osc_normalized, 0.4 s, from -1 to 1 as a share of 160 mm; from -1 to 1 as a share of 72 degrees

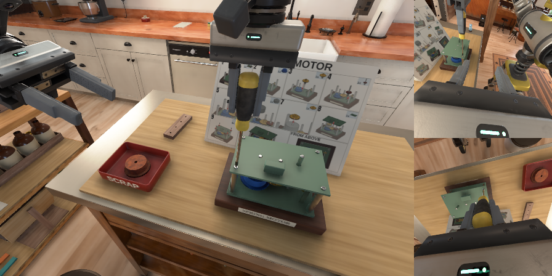R 401 53 293, -4 -1 -100, -4 100 -1, 29. L 303 266 314, -1 -94 -35, -100 1 0, 59. Base. Head 18 41. Camera 120 26 461, 72 24 -66, 31 -95 0

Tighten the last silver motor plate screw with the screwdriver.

[0.005, -0.006, -0.001, -0.002, -0.001, 0.709, 0.66, 0.000, 0.000, 0.000, 0.000, 0.000, 0.000, -0.07, 0.000, 0.000, 0.000, 0.000, 0.000]
